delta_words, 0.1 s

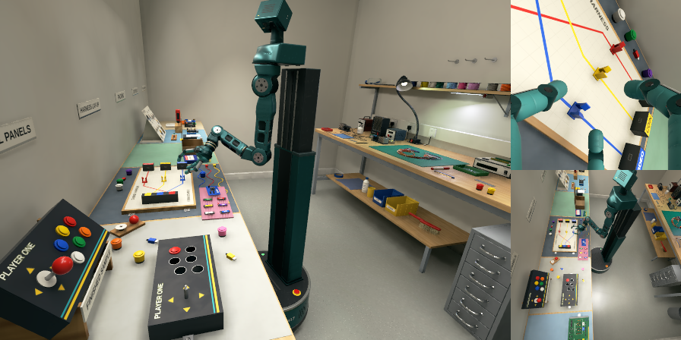R -346 447 1310, -80 59 -9, -39 -40 83, 69, tips 0 -43 152, 37 21 153, -37 21 152. Base. Camera 553, 1 33 94, 100 -4 0

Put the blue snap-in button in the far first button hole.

R right 22 down 6 away 49 cw 4 open 1t500499500i500500500m501500500 B500500500
